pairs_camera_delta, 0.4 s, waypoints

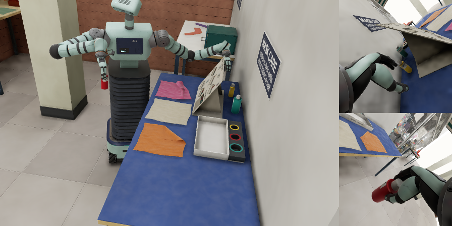R -397 -220 1669, -4 91 41, 23 40 -89, 34, tips 12 13 105, 18 61 105, 3 59 105. L 416 -317 2019, -3 99 15, -14 -15 98, 57, tips 13 -5 105, 18 -74 105, 3 -74 105. Base. Camera 911, 7 -84 -53

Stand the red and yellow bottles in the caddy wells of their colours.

R: position x=+0 y=+0 z=+0 grip=-15 thumb thumb_x=+3 thumb_y=+21 thumb_z=-4 index index_x=-1 index_y=-12 index_z=-3 middle middle_x=+1 middle_y=-7 middle_z=-3 | L: position x=+28 y=+43 z=-48 rotation rx=-2.1 ry=+3.7 rz=+1.2 thumb thumb_x=+0 thumb_y=+0 thumb_z=+0 index index_x=+0 index_y=+0 index_z=+0 middle middle_x=+0 middle_y=+1 middle_z=+0 | base forward=+0 left=+0 turn_left=+0.0
